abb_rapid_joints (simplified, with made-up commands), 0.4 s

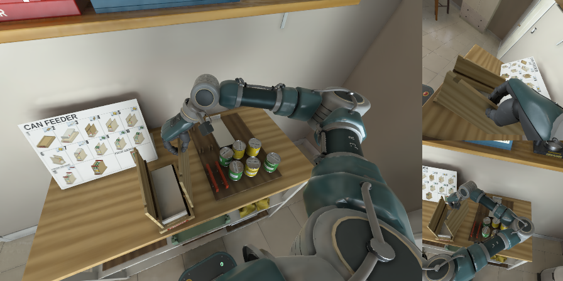R joints 78 56 -77 117 95 -62 -18, 450 -75 1088, -1 -4 -100, 24 97 -4, 3, tips 16 36 124, 24 55 125, 7 54 125, -10 43 56, -22 41 51. Torso joints 800. Base. Head -25 50. Camera 123 -37 1516, 57 -27 -77, -43 -90 0
MoveAbsJ [77.9,56.0,-77.4,117.1,95.3,-62.0,-17.8], v10, fine, tool0;
g_MoveTo 3.1;
Set_thumb [15.6,36.5,124.3];
Set_index [23.8,54.8,125.2];
Set_middle [7.4,54.2,125.3];
Set_ring [-10.1,43.4,55.6];
Set_little [-21.8,41.3,51.2];
Set_torso [799.6];
Set_base [0.0,0.0,0.0];
Set_head [-25.4,50.4];

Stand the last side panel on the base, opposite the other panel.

MoveAbsJ [74.6,53.4,-76.8,114.9,100.4,-62.0,-31.7], v80, fine, tool0;
g_MoveTo 0.0;
Set_thumb [17.0,55.4,116.7];
Set_index [21.8,45.9,121.7];
Set_middle [5.4,42.2,119.3];
Set_ring [-10.2,43.7,55.3];
Set_little [-21.3,41.3,51.2];
Set_base [-0.1,0.0,0.0];
